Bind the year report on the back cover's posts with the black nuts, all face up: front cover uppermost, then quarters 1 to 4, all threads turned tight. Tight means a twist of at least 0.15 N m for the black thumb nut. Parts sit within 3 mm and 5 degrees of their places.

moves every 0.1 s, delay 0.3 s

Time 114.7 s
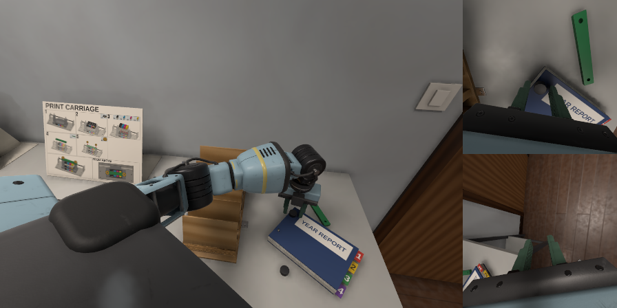C539 R626632252537587534518529406030e612599158 L555645358500600500597500477037e482587333 E540538

L500500500500446501500
L499501500500446501500
L499500500500446501500
L500501500500445501500
L500500500500457501500
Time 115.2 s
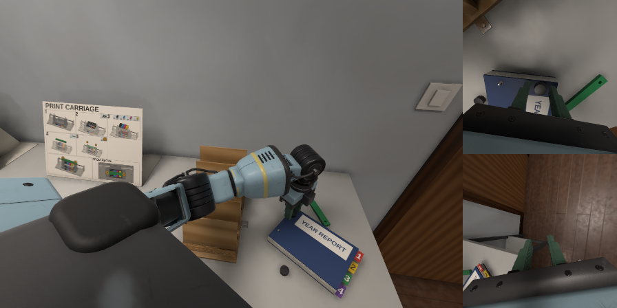C539 R626632252537587534518529406030e612599158 L555645358500600500570500571037e482592330 E540538

L500500500500479501500
hold
hold
hold
L501500500500500500497
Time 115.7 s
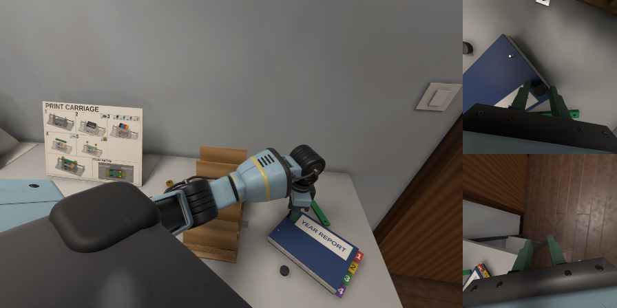C539 R626632252537587534518529406030e612599158 L555645358500600500507500600037e484596327 E540538

L502500500500500500463
hold
L501500500
hold
hold
hold
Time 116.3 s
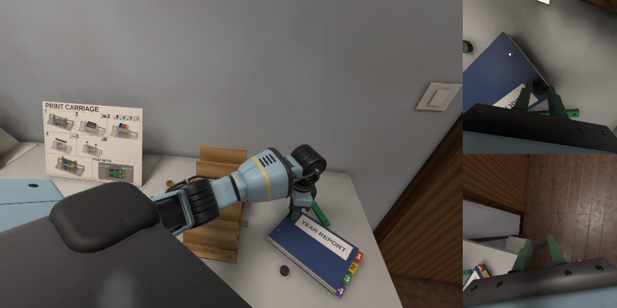C539 R626632252537587534518529406030e612599158 L555645358500600500508500600025e484595327 E540538

L500500500500504500500
L500500500500522499500
L501500500500541499500
L501500500500549499500
L501500500500551499500
L501500500500551499500
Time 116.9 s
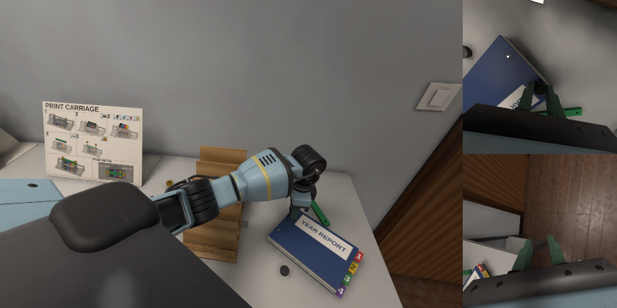C539 R626632252537587534518529406030e612599158 L555645358500600500522500598024e484595327 E540538

L501500500500551498500e497496504
L501500500500551498500
L501499500501551498500
L501499500501551498500
L501499500500552498500
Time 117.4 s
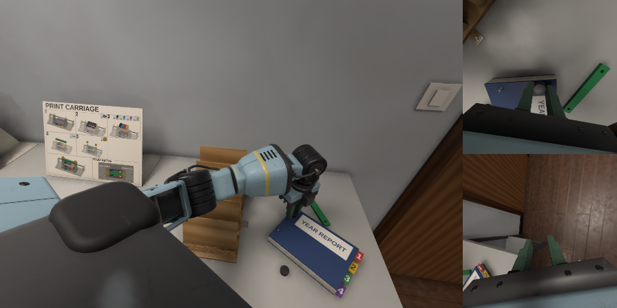C539 R626632252537587534518529406030e612599158 L555645358499600500592501540024e483590331 E540538

L501499500500552499500
L501499500500551499500
L501499500500551499500
L501499500500551499500
L500499500500552499500
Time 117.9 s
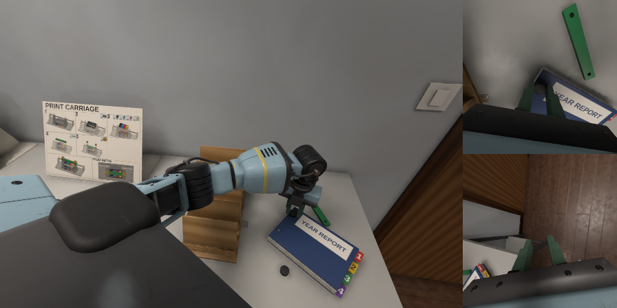C539 R626632252537587534518529406030e612599158 L555645358500600501585501447024e482587333 E540538

L500499500499552499500
L500499500499551499500
L500499500500551499500
L500499500500551499500
L501499500500552499500
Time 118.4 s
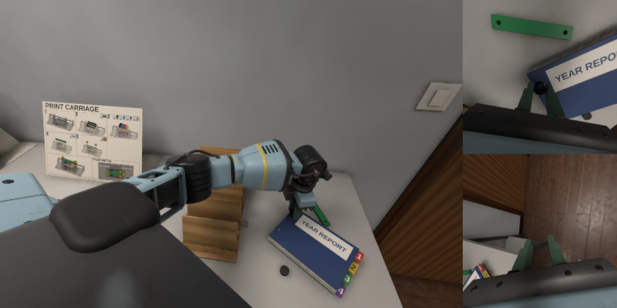C539 R626632252537587534518529406030e612599158 L555645358500600501505501400024e482583336 E540538

L501499500500552499500
L500499500500551499500
L500499500500551499500
L500499500501552499500
L501499500501552499500
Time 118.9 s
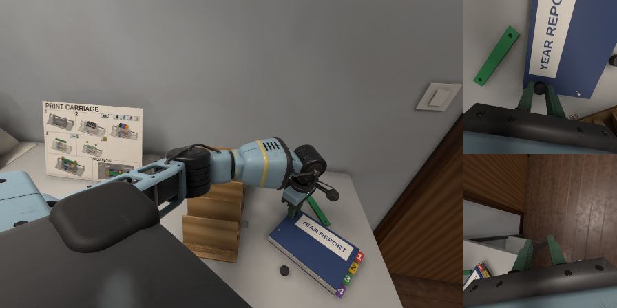C539 R626632252537587534518529406030e612599158 L555646358500600500420500439024e482580337 E540538

L501499500500552499500e499499500
L501499500500551499500
L500499499500551499500
L500500499500551499500
L500500499500548499513
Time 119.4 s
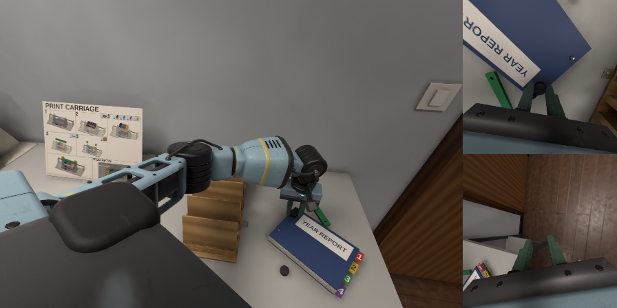C539 R626632252537587534518529406030e612599158 L555646358500600500405499531024e482577338 E540538

L501500499499530499500
L500500500
L500500500500502500500
L499500500500496500500
L500500500500477500500
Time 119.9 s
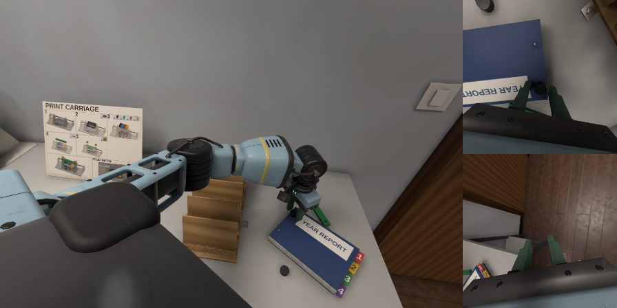C539 R626632252537587534518529406030e612599158 L555646358500600500459500591037e482576339 E540538

L500500500500457501500
L500500500500447501500
L500500501500446500500
L499500500500445500500
L499500500499445501500
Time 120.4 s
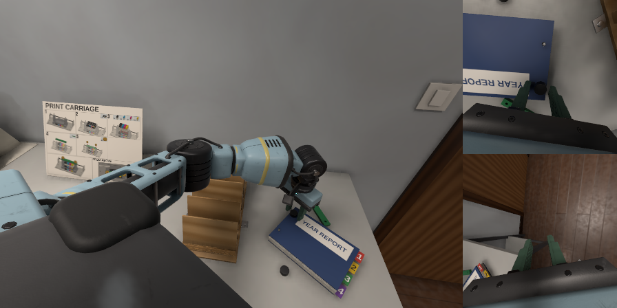C539 R626632252537587534518529406030e612599158 L555646358500600500432500574037e482576338 E540538

L500500500499444501500
L500500500500445501500
L500500500500445501500
L500500500500446500500e499508496
L500500500500445500500
